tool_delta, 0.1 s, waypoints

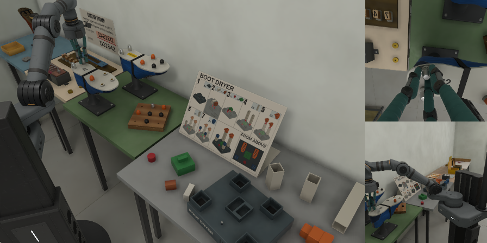R -558 745 1414, 0 100 -1, 99 0 11, 22. Base. Camera 992, -3 65 76, 100 4 0

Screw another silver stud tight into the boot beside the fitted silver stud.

R500501500500500542496 B500500500
